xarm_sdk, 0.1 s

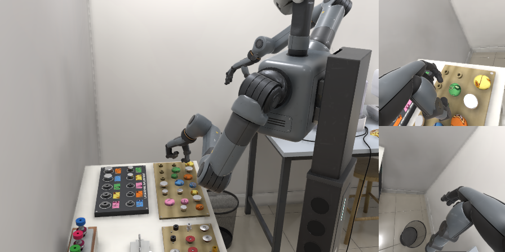R 444 -414 306, 0 0 -100, 100 0 0, 96, tips 17 -13 122, 29 106 123, 6 107 125, -18 107 121. L 499 18 59, 0 0 -100, -100 -8 0, 21, tips 17 -20 108, 26 -73 109, 6 -44 74, -13 -40 67. Base. Camera -337 1243 818, 50 -78 -37, -84 -54 2
right.set_servo_cartesian([443.5, -413.5, 306.2, 180.0, -0.1, 90.0])
right.set_gripper_position(850)
right.move_thumb(16.8, -12.7, 121.9)
right.move_index(29.1, 106.0, 123.5)
right.move_middle(5.6, 107.0, 124.6)
right.move_ring(-18.0, 106.8, 121.1)
left.set_servo_cartesian([498.7, 17.8, 59.5, -179.8, -0.1, -85.6])
left.set_gripper_position(189)
left.move_thumb(17.4, -20.2, 107.6)
left.move_index(26.3, -72.5, 108.6)
left.move_middle(5.6, -43.7, 74.4)
left.move_ring(-13.1, -40.1, 66.6)
base.move(0.0, 0.0, 0.0)

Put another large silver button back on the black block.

right.set_servo_cartesian([443.6, -413.4, 306.2, 179.9, -0.1, 90.0])
left.set_servo_cartesian([476.1, -11.2, 51.3, -180.0, -0.1, -85.6])
left.set_gripper_position(191)
left.move_thumb(17.5, -20.0, 107.6)
left.move_index(26.7, -72.5, 108.5)
left.move_middle(5.6, -44.2, 73.6)
left.move_ring(-13.2, -40.1, 66.7)
base.move(0.2, 0.0, 0.0)
